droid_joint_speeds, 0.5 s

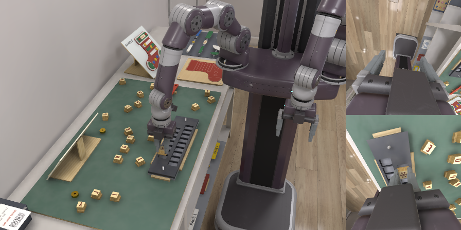R joints 28 41 26 93 0 19 -28, 409 -372 68, 1 -1 -100, 1 -100 1, 23. L joints -21 12 25 119 0 25 21, 341 80 188, 0 0 -100, 0 -100 0, 94. Torso joints 779. Base. Camera 1367 -1 991, -76 -26 -60, -31 95 -2

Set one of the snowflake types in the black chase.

[0.01, 0.18, -0.10, 0.02, 0.00, -0.10, 0.00, 0.79, 0.00, -0.04, 0.08, -0.05, 0.00, 0.01, 0.00, 0.00, 0.003, 0.000, 0.000, 0.000]
